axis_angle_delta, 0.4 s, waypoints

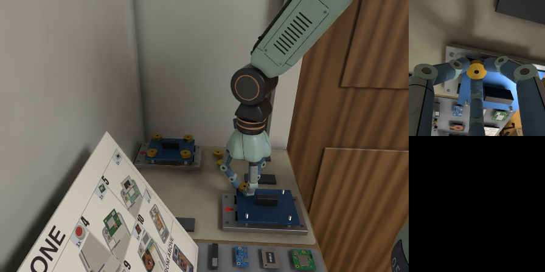R 377 -168 52, -1 0 -100, -96 29 1, 22, tips 0 -19 146, 16 10 146, -17 9 146. Base. Camera 448 419 519, 4 -86 -50, -100 -5 2

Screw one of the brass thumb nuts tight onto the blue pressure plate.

position: 0.0 0.0 0.2; rotation: 0.00 0.00 1.00 17.2; gripper: 2.7; thumb: 0.0 -0.3 0.0; index: 0.3 0.1 0.0; middle: -0.3 0.2 0.0
